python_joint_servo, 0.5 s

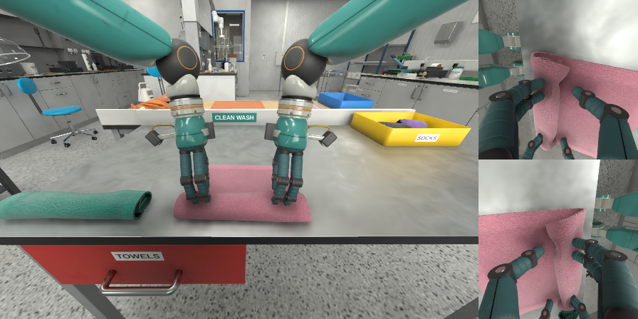R joints 99 35 -109 75 124 -63 -133, 465 -82 836, -25 11 -96, -97 3 25, 43, tips 0 -31 145, 12 29 147, -12 29 147. L joints 94 36 -101 73 118 -67 -130, 468 76 837, -25 -12 -96, 96 4 -26, 43, tips 0 31 145, 12 -29 146, -12 -29 147. Torso joints 483. Base. Head 0 30. Camera 199 0 1064, 87 0 -50, 0 -100 0
right.servo_j([1.723, 0.618, -1.908, 1.302, 2.171, -1.095, -2.326])
right.gripper.move(0.043)
right.move_thumb(0.000, -0.031, 0.145)
right.move_index(0.012, 0.029, 0.147)
right.move_middle(-0.012, 0.029, 0.147)
left.servo_j([1.647, 0.621, -1.771, 1.274, 2.064, -1.174, -2.277])
left.gripper.move(0.043)
left.move_thumb(0.000, 0.031, 0.145)
left.move_index(0.012, -0.029, 0.146)
left.move_middle(-0.012, -0.029, 0.147)
torso.move(0.483)
base.move(0.000, 0.000, 0.000)
head.move(0.000, 0.525)

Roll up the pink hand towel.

right.servo_j([1.788, 0.663, -1.966, 1.476, 1.997, -0.908, -2.182])
right.gripper.move(0.042)
right.move_middle(-0.012, 0.030, 0.146)
left.servo_j([1.712, 0.676, -1.841, 1.458, 1.906, -0.991, -2.144])
left.move_middle(-0.012, -0.030, 0.147)
